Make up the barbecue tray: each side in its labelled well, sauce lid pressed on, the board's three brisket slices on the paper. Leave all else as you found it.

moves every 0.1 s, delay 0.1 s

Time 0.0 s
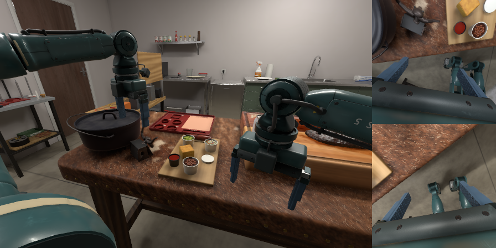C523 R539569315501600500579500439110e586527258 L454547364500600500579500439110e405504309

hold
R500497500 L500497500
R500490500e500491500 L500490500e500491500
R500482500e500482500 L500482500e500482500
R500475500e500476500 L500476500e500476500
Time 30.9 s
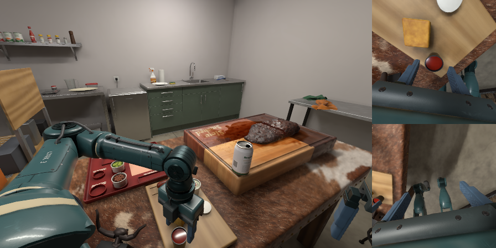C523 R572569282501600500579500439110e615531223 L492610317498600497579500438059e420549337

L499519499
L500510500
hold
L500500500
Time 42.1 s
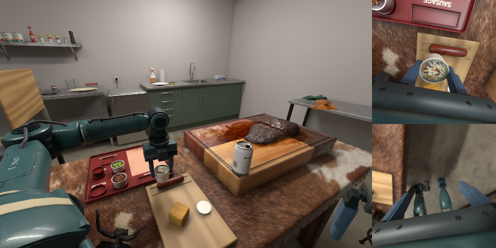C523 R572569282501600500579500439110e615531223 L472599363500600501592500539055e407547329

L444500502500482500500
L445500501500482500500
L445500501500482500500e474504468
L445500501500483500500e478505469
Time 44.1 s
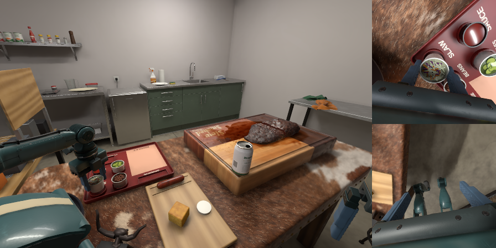C523 R572569282501600500579500439110e615531223 L410615365499600500547500588055e381549296

L500513500
L500507500
L500502500500500500510
hold
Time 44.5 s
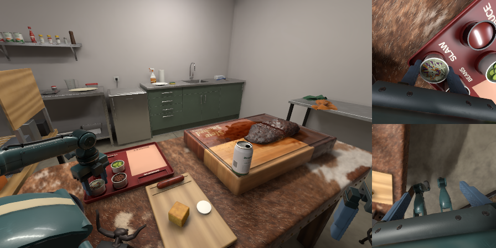C523 R572569282501600500579500439110e615531223 L410618365499600500547500588055e382549297

hold
hold
hold
hold
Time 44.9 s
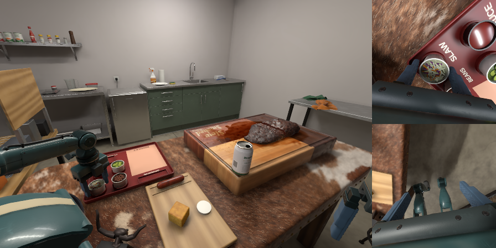C523 R572569282501600500579500439110e615531223 L410618365499600500547500588065e382549296

L500491500
L501480499e499503497
L506467497e498502496
L513461495500500501503e499501498
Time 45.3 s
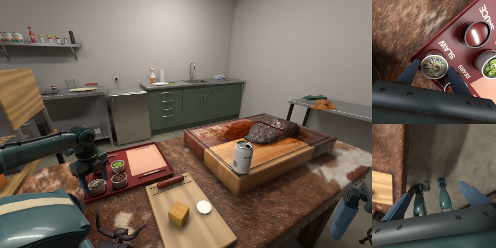C523 R572569282501600500579500439110e615531223 L410613365499600500547500588065e381549296

L528470490501500502500e501501502
L542485486502501504500
L549495484502501504500
L550499484501501504500
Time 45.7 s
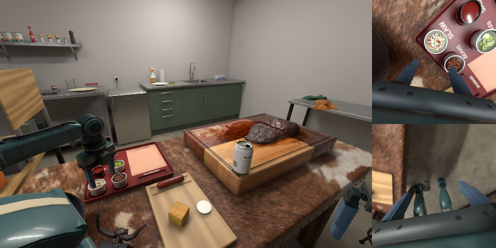C523 R572569282501600500579500439110e615531223 L426602359495600503547500588068e382549298

L550500483501501504500
L550500483502501504503
L549500483502500504500
L550500483502500504500
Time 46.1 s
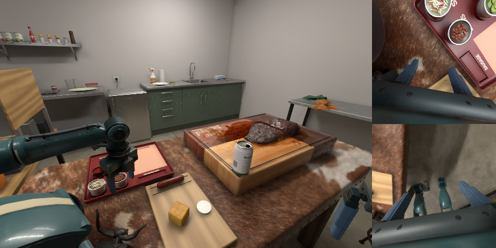C523 R572569282501600500579500439110e615531223 L446602352489599506548500588071e388548309

L550500483502501504500
L550500483502501504500
L550500483502501504500
Re500500500 L551500483502501504500e546496539
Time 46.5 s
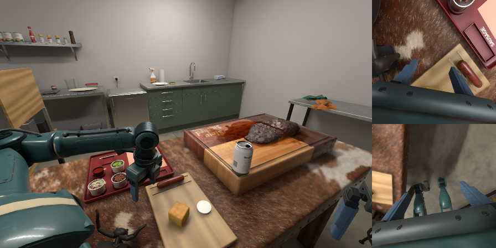C523 R572569282501600500579500439110e615531223 L467602344483598509549500587071e402548325

L550499483502500503503
L547499485502500503500
L537500487501500503500
L526500491501501502500
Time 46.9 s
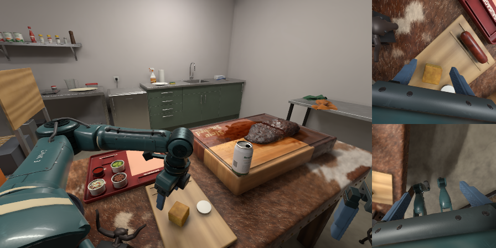C523 R572569282501600500579500439110e615531223 L485602338479597512549500587074e418547336

L513500496
hold
L500500500
hold
